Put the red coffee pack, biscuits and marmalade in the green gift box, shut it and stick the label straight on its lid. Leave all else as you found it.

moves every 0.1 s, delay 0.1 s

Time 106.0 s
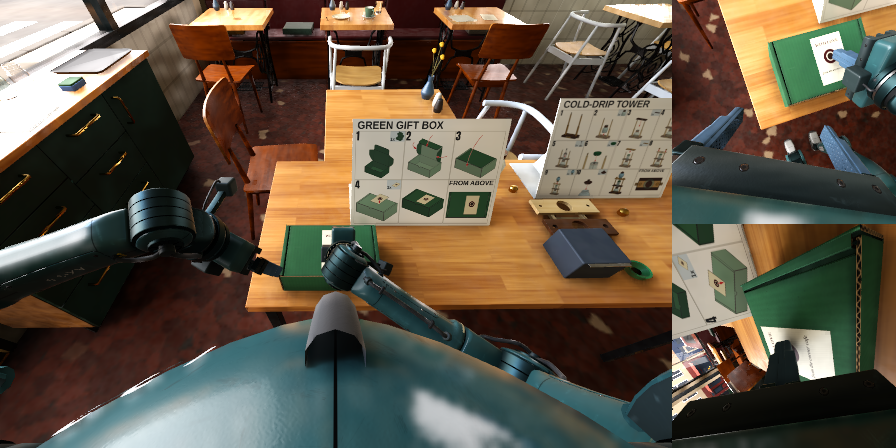C551 R503636348501570571499571430000e565611267 L461610321520591535586500450108e381570274 E500550

R500494489
R500492482
R499496480
R499501482
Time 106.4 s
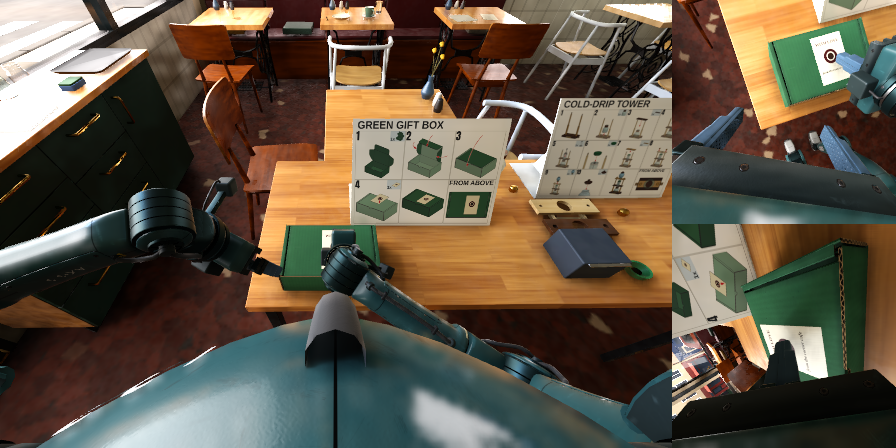C551 R503634342501571571499571429000e566612264 L461610321520591535586500450108e381570274 E500550

R500506489
R501509496
R501508499
R500505500
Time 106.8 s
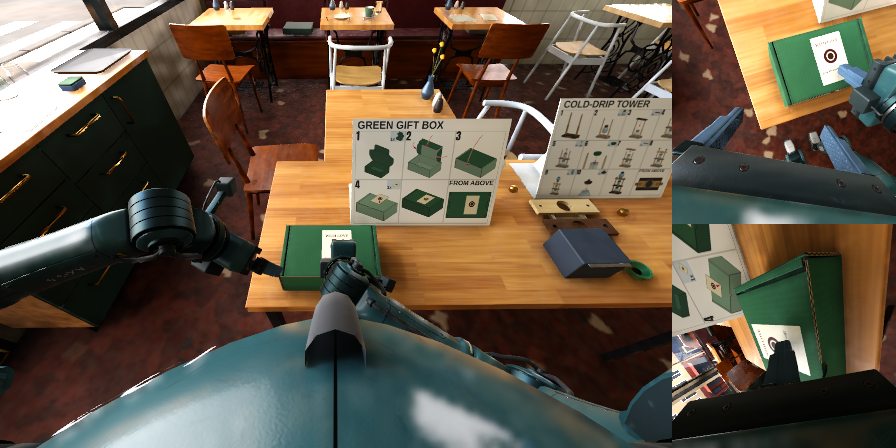C551 R503637338501570571499571430000e567613261 L461610321520591535586500450108e381570274 E500550

hold
hold
R500499500
R500494500
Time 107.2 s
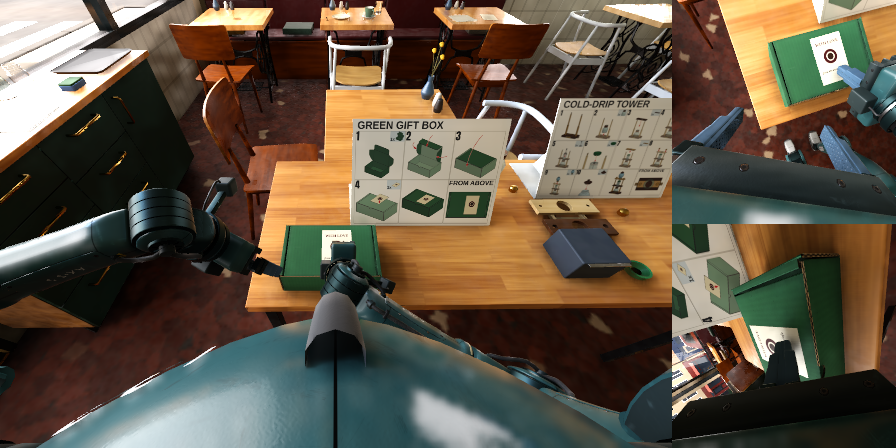C551 R503637338501570571499571430000e567613261 L461610321520591535586500450108e381570274 E500550

R503484499
R508476497500500500540
R520473493500500500540
R531472489500500500540
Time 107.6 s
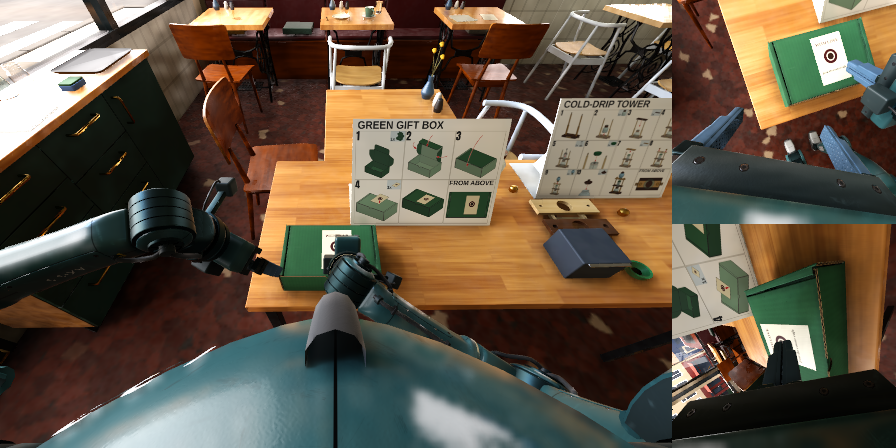C551 R507628336501571571499571429009e570612261 L461610321521591535586500450108e381570274 E500550

R539471486500500500540
R541471485500500500540
R540473486500500500533
R537475487
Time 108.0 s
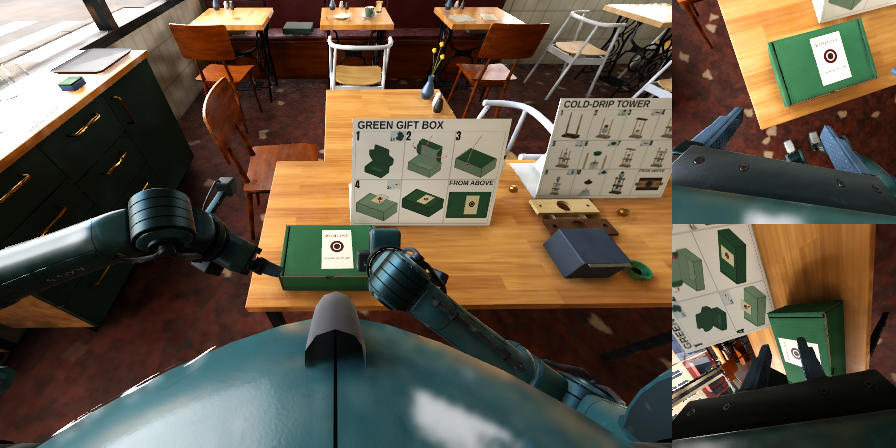C551 R524616330500571571499571429045e583609258 L461610321521591535586500450108e381570274 E500550

R528481490
R518488493
R509495497
hold
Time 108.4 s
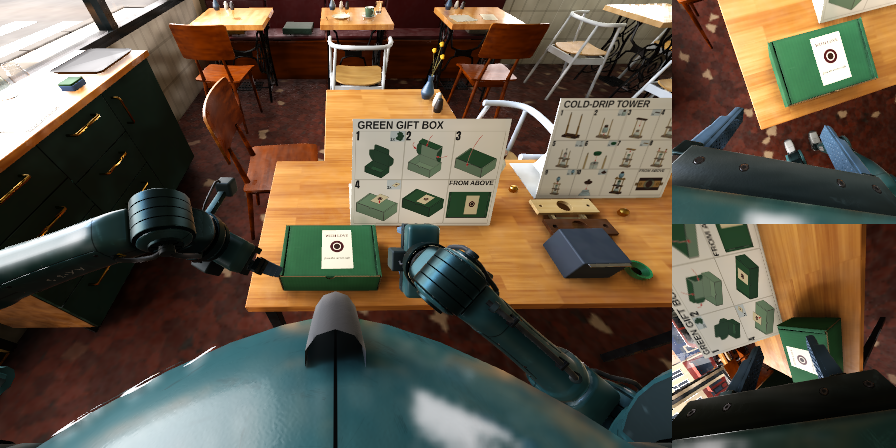C551 R533610327501571571499571429060e591607255 L461610321520591535586500450108e381570274 E500550

hold
hold
hold
hold
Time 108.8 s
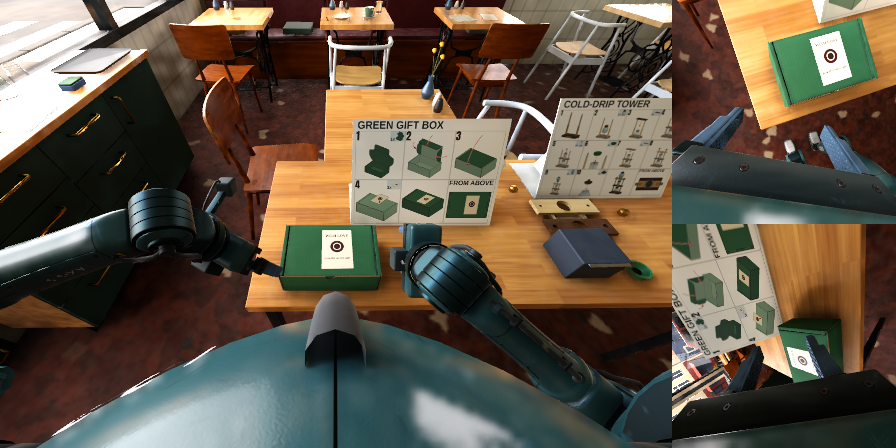C551 R533610327501571571499571429060e590607255 L461610321520591535586500450108e381570274 E500550

hold
hold
hold
hold
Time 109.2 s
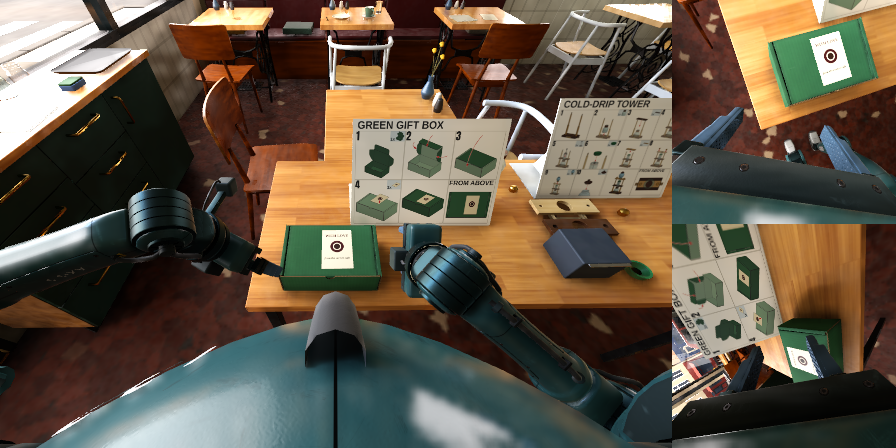C551 R533610327501571571499571429060e590607255 L461610321520591535586500450108e381570274 E500550

done
